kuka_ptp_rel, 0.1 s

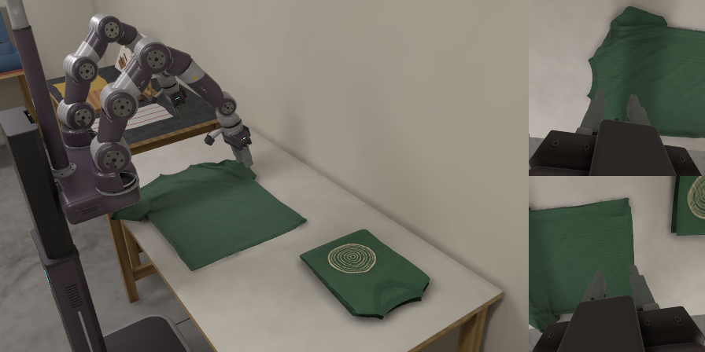R joints 8 20 14 108 3 25 -15, 476 -243 305, 23 -1 -97, 8 -100 3, 39. L joints 9 20 15 108 4 25 -17, 470 247 299, 22 0 -98, -8 -100 -2, 36. Torso joints 827. Base. Camera -257 -1617 1137, 44 75 -50, 84 -53 -6

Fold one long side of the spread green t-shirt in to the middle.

R: PTP_REL {A1 0.01, A2 -0.09, A3 -0.06, A4 0.01, A5 0.17, A6 0.26, A7 -0.09}
L: PTP_REL {A1 -0.11, A2 -0.10, A3 -0.08, A4 0.02, A5 -0.09, A6 0.20, A7 0.19}
